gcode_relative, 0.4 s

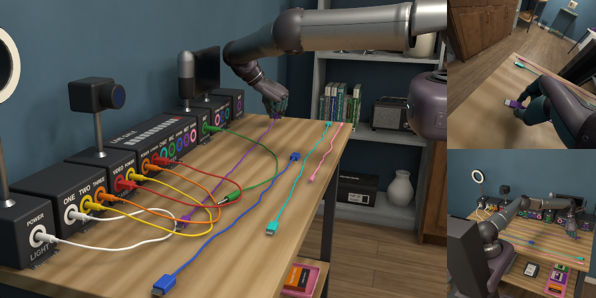R 526 -380 835, 2 -29 -96, -100 -7 0, 3, tips 15 33 125, 17 57 126, 7 45 62, -10 42 56, -22 42 51. Base. Camera 184 998 1196, 33 -89 -32, -94 -35 0

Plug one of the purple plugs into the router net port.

G91 G1 X-4.2 Y-65.0 Z27.9 A0.0 B-0.1 C21.7 S0.0
M100 (thumb) 0.8 0.9 0.0
M100 (index) -0.2 -2.5 -1.0
M100 (ring) 0.3 0.9 -1.0
